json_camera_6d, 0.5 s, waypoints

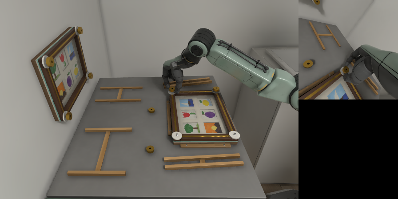R 98 -52 878, 3 80 60, -47 -52 72, 15, tips 14 31 149, 29 77 150, 8 54 84, -14 50 75. Base. Camera 1306, -4 -81 -58
{"arm": {"position": [0.098, -0.052, 0.878], "rotation": [-0.882, 0.307, -0.358, -0.470, -0.516, 0.716], "gripper": 0.015, "thumb": [0.014, 0.031, 0.149], "index": [0.029, 0.077, 0.150], "middle": [0.008, 0.054, 0.084], "ring": [-0.014, 0.050, 0.075]}, "base": [0.000, 0.000, 0.000]}

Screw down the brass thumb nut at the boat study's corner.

{"arm": {"position": [0.098, -0.052, 0.878], "rotation": [-0.882, 0.307, -0.358, -0.470, -0.517, 0.716], "gripper": 0.000, "thumb": [0.013, 0.049, 0.148], "index": [0.032, 0.059, 0.147], "middle": [0.008, 0.054, 0.084], "ring": [-0.014, 0.050, 0.075]}, "base": [0.000, 0.000, 0.000]}
